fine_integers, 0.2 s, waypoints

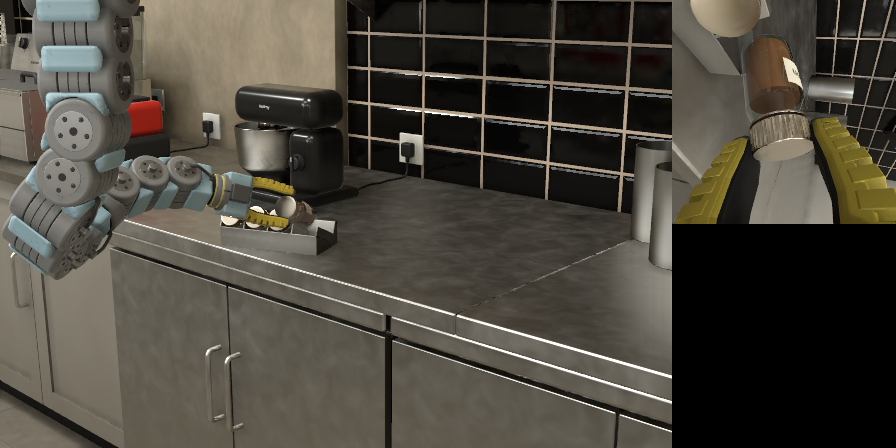R 600 116 117, 87 -39 -31, 39 14 91, 41. Camera -635 -1213 557, 69 67 -25, 69 -72 -1
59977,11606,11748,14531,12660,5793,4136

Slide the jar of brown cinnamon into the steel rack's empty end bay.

66031,13967,7748,14516,12660,5806,3311
